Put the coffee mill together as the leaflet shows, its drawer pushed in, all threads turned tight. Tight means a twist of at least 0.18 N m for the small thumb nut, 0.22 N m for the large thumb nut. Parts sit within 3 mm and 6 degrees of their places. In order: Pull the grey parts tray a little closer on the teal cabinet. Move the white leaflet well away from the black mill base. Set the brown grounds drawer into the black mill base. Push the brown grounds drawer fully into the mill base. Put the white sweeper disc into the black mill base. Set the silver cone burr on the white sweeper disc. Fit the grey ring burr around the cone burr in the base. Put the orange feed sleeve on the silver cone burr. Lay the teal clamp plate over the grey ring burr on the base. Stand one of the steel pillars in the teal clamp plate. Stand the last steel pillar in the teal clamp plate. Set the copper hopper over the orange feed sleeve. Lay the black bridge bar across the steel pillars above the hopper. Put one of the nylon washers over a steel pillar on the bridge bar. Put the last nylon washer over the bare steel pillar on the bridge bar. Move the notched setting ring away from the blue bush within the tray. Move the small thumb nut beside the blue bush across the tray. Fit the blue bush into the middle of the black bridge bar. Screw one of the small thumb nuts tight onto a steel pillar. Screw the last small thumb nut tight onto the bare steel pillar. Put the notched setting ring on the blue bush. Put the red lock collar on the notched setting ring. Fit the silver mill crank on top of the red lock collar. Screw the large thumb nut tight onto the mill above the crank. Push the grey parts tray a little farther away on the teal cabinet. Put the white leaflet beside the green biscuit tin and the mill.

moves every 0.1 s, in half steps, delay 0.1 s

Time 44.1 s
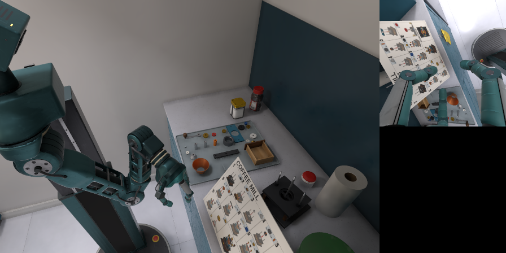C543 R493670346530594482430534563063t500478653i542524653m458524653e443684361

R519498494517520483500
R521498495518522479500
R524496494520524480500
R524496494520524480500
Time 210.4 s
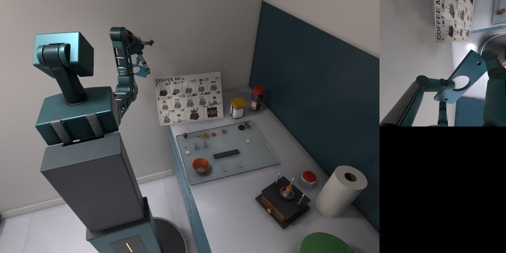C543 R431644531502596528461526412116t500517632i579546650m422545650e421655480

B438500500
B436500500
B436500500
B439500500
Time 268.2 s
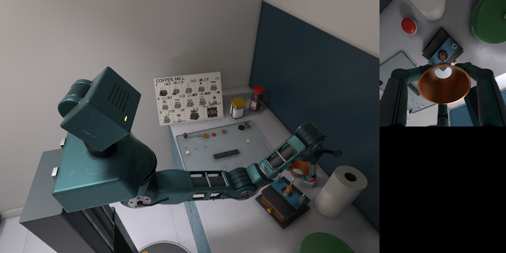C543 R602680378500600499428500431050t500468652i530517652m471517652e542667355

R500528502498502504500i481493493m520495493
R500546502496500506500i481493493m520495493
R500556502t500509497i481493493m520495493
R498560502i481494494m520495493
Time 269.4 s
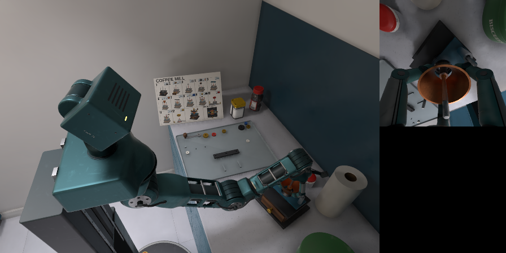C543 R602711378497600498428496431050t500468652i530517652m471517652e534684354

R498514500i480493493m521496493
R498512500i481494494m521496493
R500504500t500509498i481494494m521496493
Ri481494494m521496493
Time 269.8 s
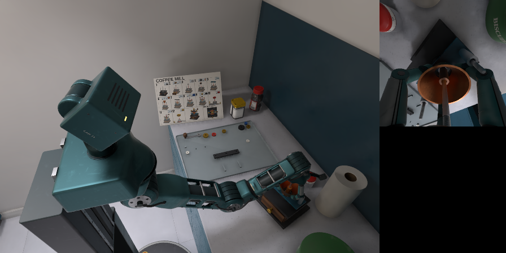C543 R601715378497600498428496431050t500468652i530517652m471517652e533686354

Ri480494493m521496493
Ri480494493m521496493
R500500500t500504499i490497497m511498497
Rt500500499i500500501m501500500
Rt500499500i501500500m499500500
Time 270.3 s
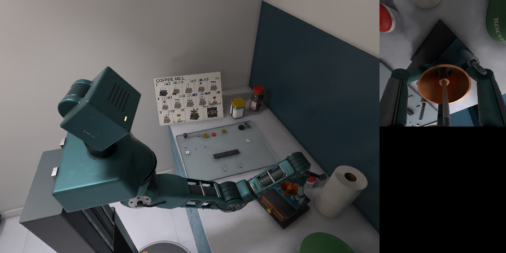C543 R602715378497600498428496431050t500468652i530517652m471517652e533686354

Rt500498500i501501500m499501500
Rt500498500i501501499m499501499
Rt500497500i502501500m498501500
Rt500490500i507504500m493504500
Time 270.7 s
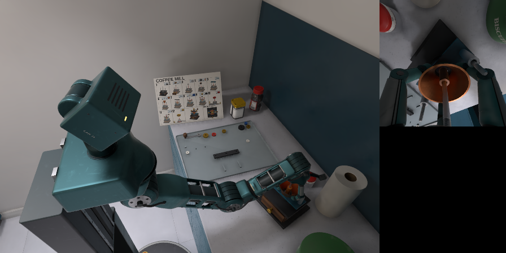C543 R602715378497600498428496431056t500465652i533519653m468518653e533686354

Rt500483500i513507500m487507500
Rt500479500i516509500m484509500
Rt500486500i511506500
Rt500494500m494504500
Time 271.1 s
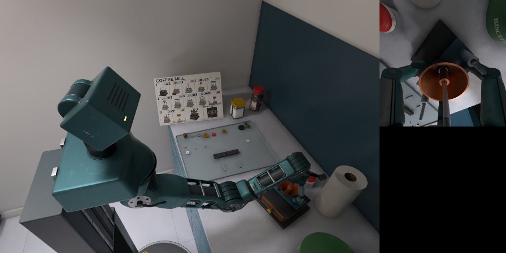C543 R602715378497600498428496431084t500449652i544525653m457525653e533686354

Ri501501500
hold
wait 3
R500486500
R500464500
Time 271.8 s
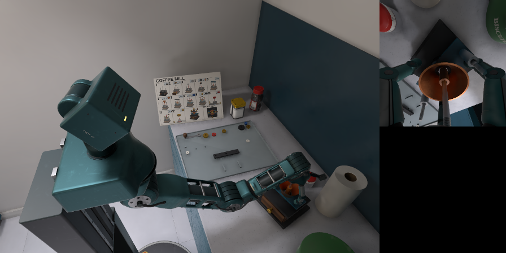C543 R601715378497600498428496431096t500443652i549528653m451528653e533686354

R500442500
R500426500
R500418500
R500420500
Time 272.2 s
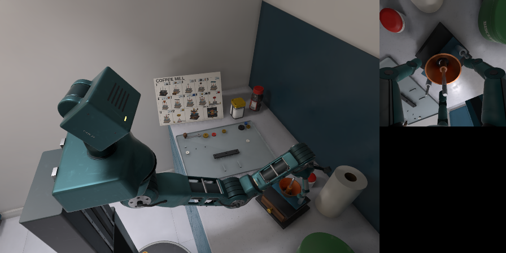C543 R602701378497600498428496431096t500443652i549528653m451528653e536680355

R500428500
R500444500
R500466500
R498486500
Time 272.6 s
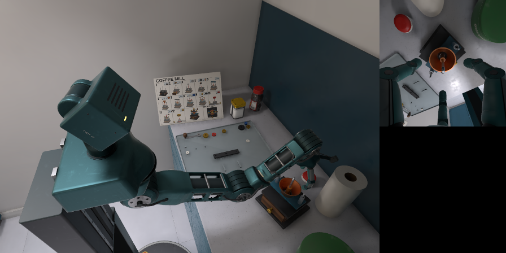C543 R602687378497600498428496431096t500443652i549528653m451528653e540671356

hold
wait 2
Rt500512500i491495500m509495500
hold
Rt500511500i491495499m509495499
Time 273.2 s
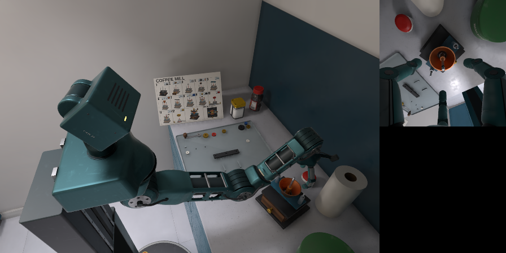C543 R601686378497600498428496431093t500445652i548528653m452527653e541670356

Rt500509501i493496500m507496500
Rt500509500i493496500m507496500
Rt500509500i494497500
Rt500507500i495497500m505497500
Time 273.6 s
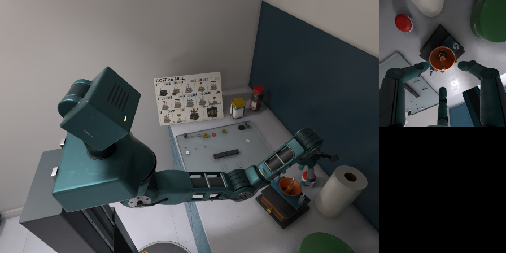C543 R601686378497600498428496431067t500460653i537522653m463521653e541670356

hold
Rt500502500
hold
hold
R472494512498490500500
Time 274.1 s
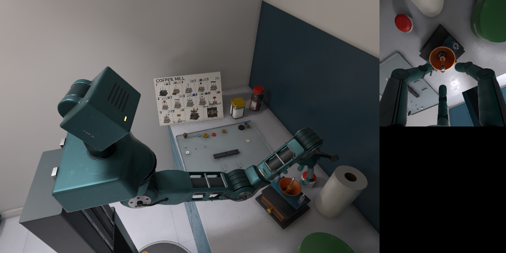C543 R601686378497600498428496431055t500467653i532519652m468519653e541670356

R442490529498480500500
R429500549498474498500
R427516565500468500500
R431532573500466502500
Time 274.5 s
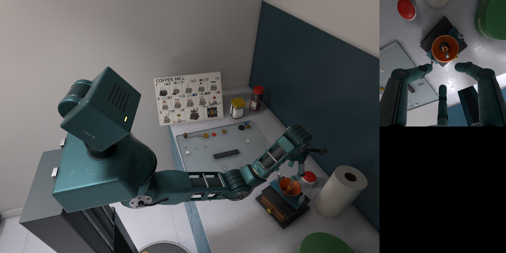C543 R592686384498600496437496423055t500467653i532519652m468519653e538675360

R439542575500468502500
R443548577502470500500
R447550577502470500500
R447552577502470502500
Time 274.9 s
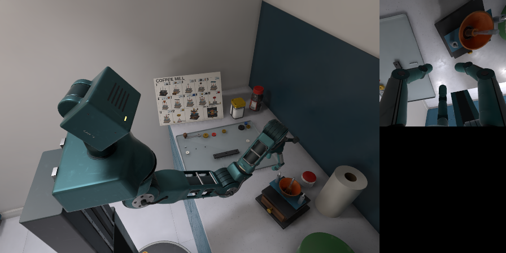C543 R578694400499600496457496410055t500467653i532519652m468519653e529684368

R449554575502470502500
R451554575502470500500
R451554575502470500500
R451554575502472502500
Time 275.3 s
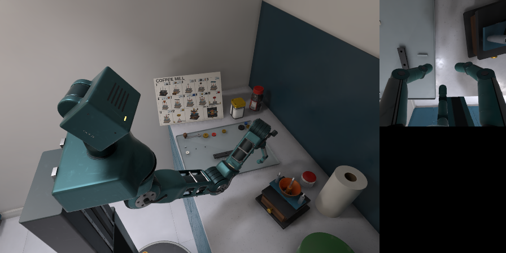C543 R567706417500600497479497402055t500467653i532519652m468519653e521690375

R451556575504472502500
R453558575504470500500
R453560573502470500500
R455560569502472500500
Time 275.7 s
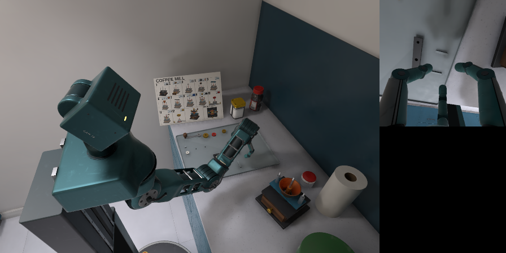C543 R556718434499600498501498400055t500467653i532519652m468519653e513694380

R457562565504474500500
R467558548504480500500
R480546530502488500500
R492526514
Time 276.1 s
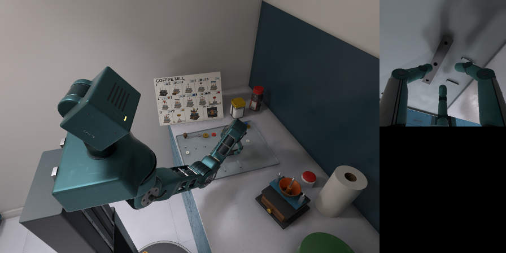C543 R547732447500600499520499402055t500467653i532519652m468519653e508695385

R498510504502498500500
R500502500
hold
hold
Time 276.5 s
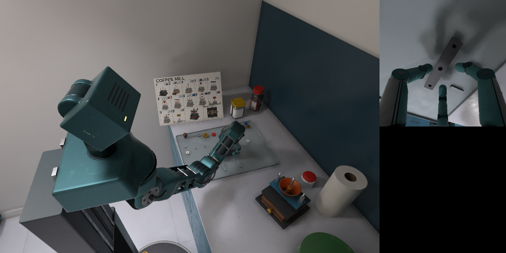C543 R546735449499600500523500403055t500467653i532519652m468519653e507695385

R500500500
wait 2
R502504502500498498500
R504512502500496498500
R502524502
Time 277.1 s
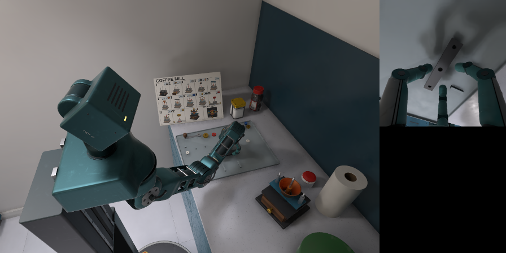C543 R546736450500600500524500403055t500467653i532519652m468519653e507695385

R502530500
R500522500
hold
hold
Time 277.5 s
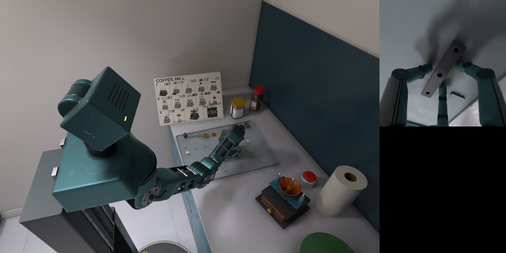C543 R546741450500600500525500403055t500467653i532519652m468519653e507696385

hold
Rt500508501i494497500m506496500
hold
Rt500508500i494496500m506496500
Rt500508499i495497500m505497500
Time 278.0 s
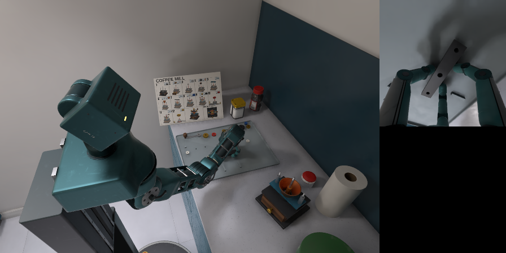C543 R546741450500600500525500403044t500473654i528516653m473516653e507696385

Rt500511498
Rt500512498i497498500m504498500
Rt500513496i495497499m505497499
Rt500516494i492496498m507496498
Rt500517493i491495498m509495497
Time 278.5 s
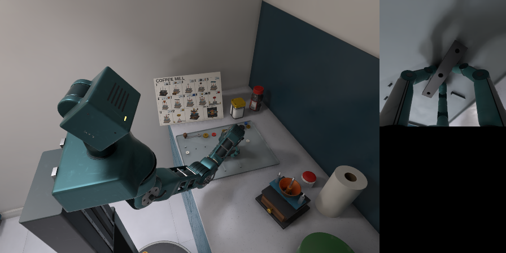C543 R546741450500600500525500403037t500477654i525515653m475515653e507696385

Rt500517492i491495497
Ri490494497m510494497
hold
R500498500
R500484500
R502464498
R510440486500506500500
R520422470500516500500
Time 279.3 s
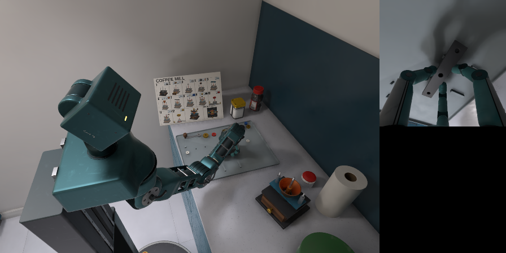C543 R547737450500600500525500403037t500477654i525514653m475514654e507695385

R531418454500524500500
R541424439500532500500
R547430431498536498500
R549432427498536498500
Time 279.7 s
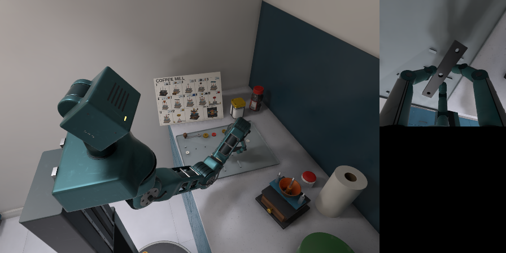C543 R553721440501600500508500400037t500477654i525514653m475514654e511694383

R549434427500536500500
R549436427500536500500
R551438425498536498500
R551440425498536498500
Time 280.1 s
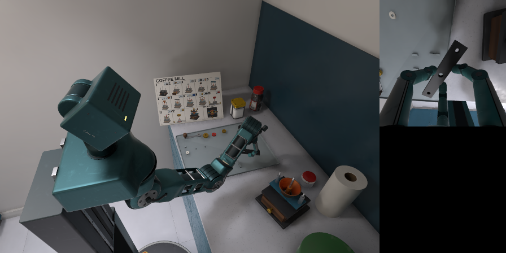C543 R564707424501600500480500402037t500477654i525514653m475514654e518691377

R551440425498538498500
R551442425498538498500
R549444425500536500500
R549448423500536500500
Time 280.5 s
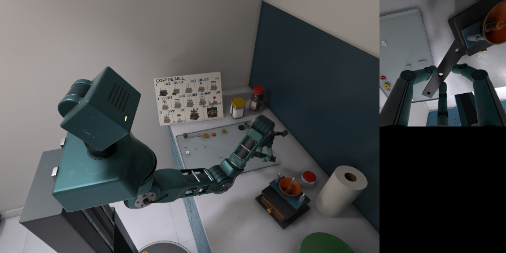C543 R575694408502600499453500412037t500477654i525514653m475514654e526685372

R551454421500536500500
R553460423500536500500
R553470421500538500500
R551482423500536500500
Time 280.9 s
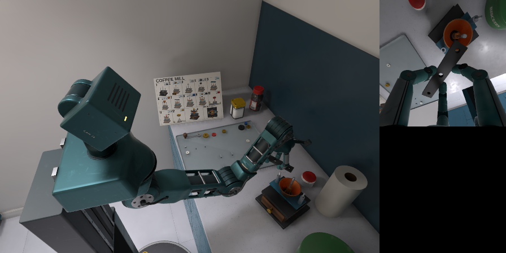C543 R586684391501600499431500428037t500477654i525514653m475514654e535678364

R543494437502530502500
R529500458502522502500
R514502478500512500500
R504500494
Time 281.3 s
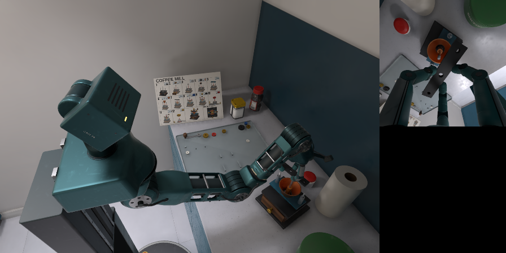C543 R595682377499600500416499446037t500477654i525514653m475514654e539674357

hold
hold
hold
hold
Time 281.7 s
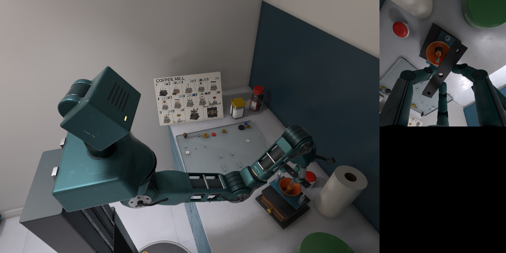C543 R596683377500600500415500447037t500477654i525514653m475514654e539674357

R514510502
R526522504
R522526504498500502500
R512526502
